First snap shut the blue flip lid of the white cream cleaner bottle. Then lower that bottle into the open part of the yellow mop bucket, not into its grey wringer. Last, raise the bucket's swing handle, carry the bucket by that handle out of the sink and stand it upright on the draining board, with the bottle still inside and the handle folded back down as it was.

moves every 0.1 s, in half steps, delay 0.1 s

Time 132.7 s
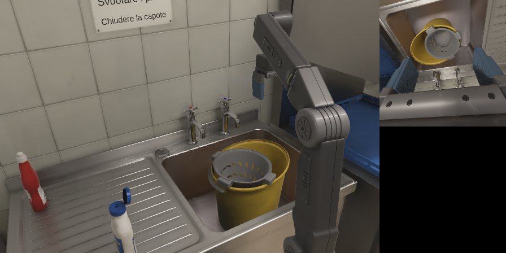C529 R551585445500600500410500457094

hold
R506508509
R516522523
R530540543
R541552558
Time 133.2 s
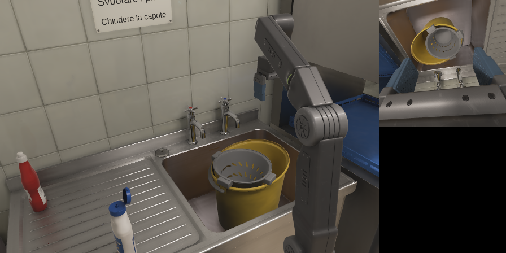C529 R553588449500600500410500457094

R545562567500496500500
R547568569500492500460
R544572563500482500460
R538574554502472500460
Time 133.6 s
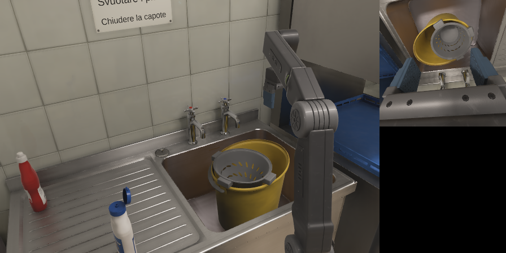C529 R563602463500600500412500453080

R530570545502466500460
R525564536500464498467
R519556529500464498500
R517552525500464500500
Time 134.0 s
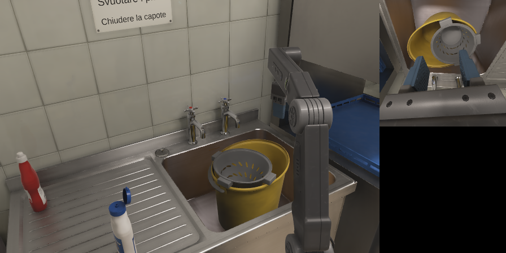C529 R569617472500600500426500433047

R516548522502462500500
R514548520500462500500
R511546518500464500500
R511544516500464500500
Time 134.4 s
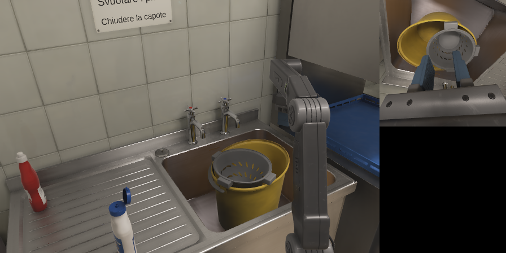C529 R573627477500600500448500415033

R511542514500462500500
R511544514500462500500
R509544515502464500500
R509544515500464500500
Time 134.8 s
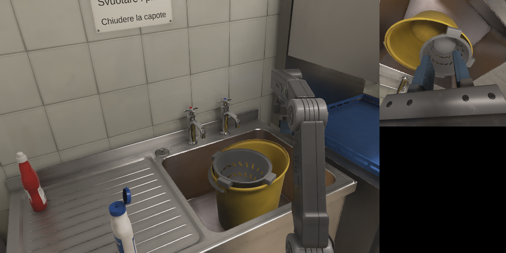C529 R575637480500600500473500404033

R511542514500464500500
R511542514500464500500
R511544514500464500500
R511544514500462500500
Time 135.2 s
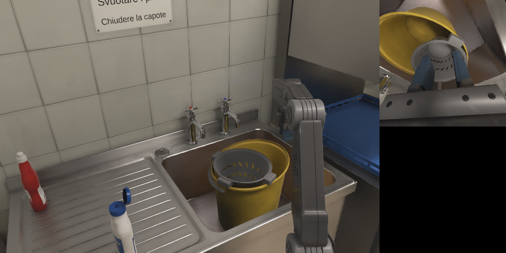C529 R577646483500600500500500400033

R509542515500462500500
R509544515500464500500
R511544514502464500500
R511544514500464500500
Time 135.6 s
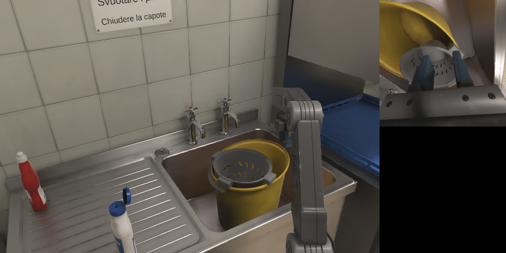C529 R579656486500600500527500404033

R511542514500464500500
R511542514500464500500
R511542514500462500500
R509544515500462500500
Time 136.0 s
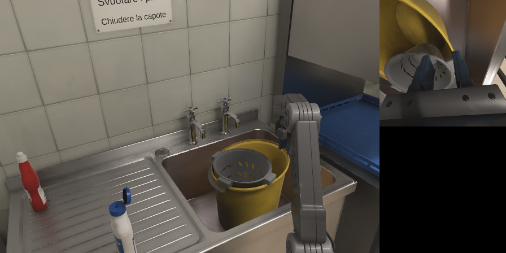C529 R581665489500600500553500415033

R509544515502464500500
R509544515502464500500
R511542514500464500500
R511540514500466500500
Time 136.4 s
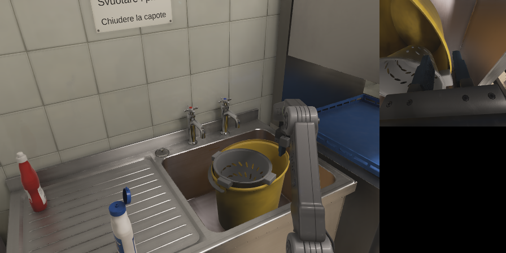C529 R583675493500600500574500433033

R508534513500472500500
R506526509500478500500
R503516504500486500500
R502506502
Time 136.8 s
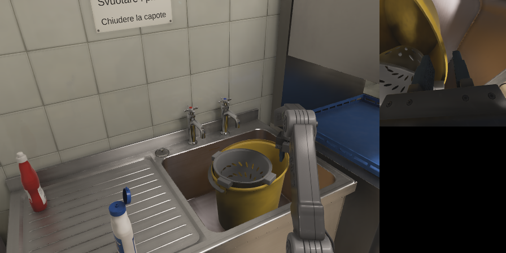C529 R585681495500600500586500448033

hold
hold
R500502500
R500520498
R501540496500500500466
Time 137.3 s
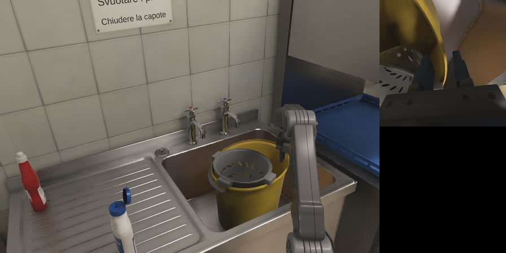C529 R585682495500600500586500449033

R501550496
R502546498
R500528500
R500510500
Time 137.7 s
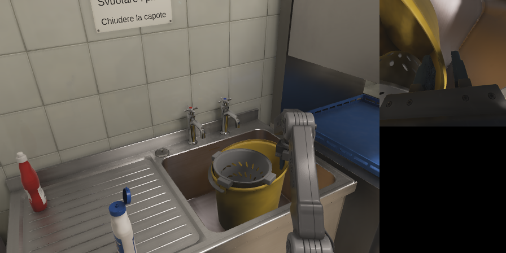C529 R585691494500600500586500449025

hold
hold
hold
hold
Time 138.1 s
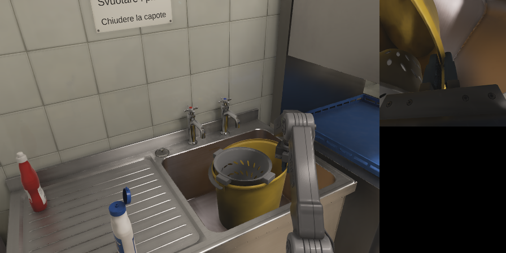C529 R585692495499600501587501450009

R496504489498508498500
R488504476498514498500
R477504463498520498500
R468504457498526498500
